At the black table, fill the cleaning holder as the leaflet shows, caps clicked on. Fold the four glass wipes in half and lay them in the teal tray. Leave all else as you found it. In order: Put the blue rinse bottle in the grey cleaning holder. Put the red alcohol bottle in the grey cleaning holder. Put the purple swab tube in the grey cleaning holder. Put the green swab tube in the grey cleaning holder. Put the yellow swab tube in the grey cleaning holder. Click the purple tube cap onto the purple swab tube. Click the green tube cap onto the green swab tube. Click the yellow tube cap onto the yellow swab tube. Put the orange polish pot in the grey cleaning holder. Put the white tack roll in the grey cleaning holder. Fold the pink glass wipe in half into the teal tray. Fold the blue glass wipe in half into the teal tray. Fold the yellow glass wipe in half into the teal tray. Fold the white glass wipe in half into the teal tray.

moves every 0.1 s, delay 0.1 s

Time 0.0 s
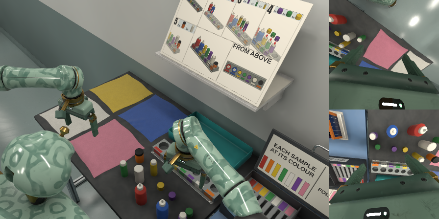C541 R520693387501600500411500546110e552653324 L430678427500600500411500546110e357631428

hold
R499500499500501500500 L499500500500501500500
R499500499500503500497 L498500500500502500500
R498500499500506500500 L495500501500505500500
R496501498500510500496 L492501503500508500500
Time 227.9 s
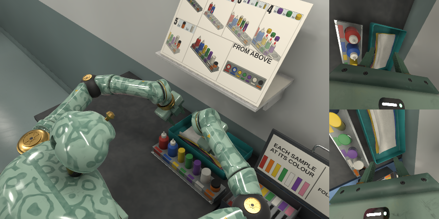C541 R551697423533588533563453562052e556657337 L514697462534588532563453562052e429661473

R473497474497500503500 L472498475498500503500
R473498473497500503504 L473498474497500503504
R472499474497500503500 L472499475496500504500
R472500474496500504500 L472501474496500505500
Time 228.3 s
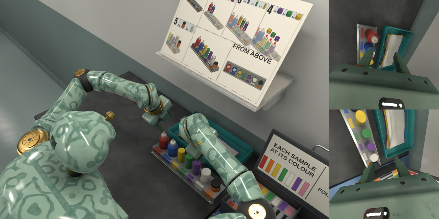C541 R540696412530590530564457563056e557655333 L502696451531591529565457563056e423656474

R472502474495500504500 L472503474496500505500
R473504473495500505500e501504498 L472504474496500505500
R472506473494500506500e501504499 L472506474495500506500
R473506474494501506503e501502499 L473506474494500506503
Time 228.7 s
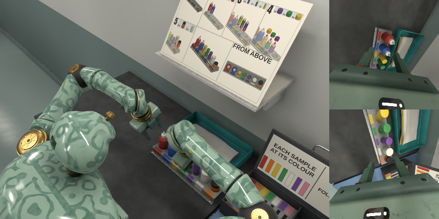C541 R528697400525594524567465566056e558656331 L490697440526594524567465565056e420651473

R475505477495500505500e501502499 L475505477495500506500
R479504480496500504500e500503501 L478504480496500505500
R485503485496500503500 L485503485497499504500
R491502491 L491502491
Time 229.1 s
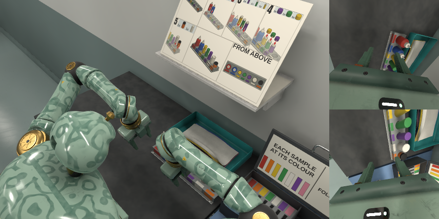C541 R519699392519596519569473567059e558656330 L481699431520596518569473567059e419649473

R495501496499500501500 L496501496499500501500
R498500499
hold
hold
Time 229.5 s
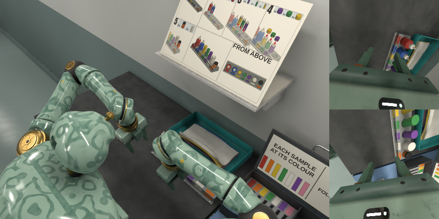C541 R516700389518597517569475568059e558657331 L479700428518597516569476568059e419648472

L499500499
hold
hold
hold
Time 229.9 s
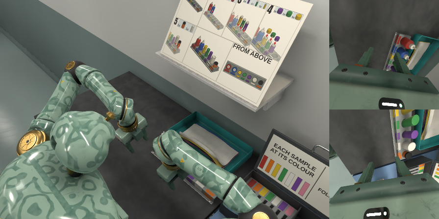C541 R516700390518597517569476568059e558657331 L479700428518597516569476568059e419648472

hold
hold
hold
hold
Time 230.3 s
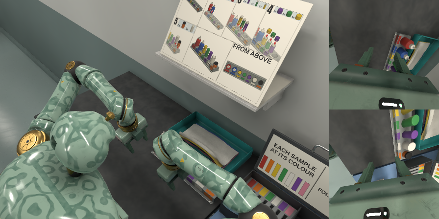C541 R516700390518597517569476568059e558657331 L479700428518597516569476568059e419648472

hold
hold
hold
hold
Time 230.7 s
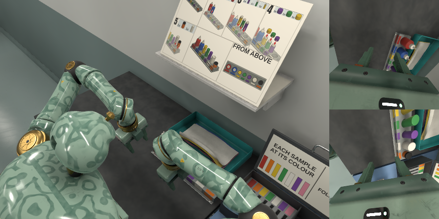C541 R516700390518597517569476568059e558657331 L479700428518597516569476568059e419648472

done
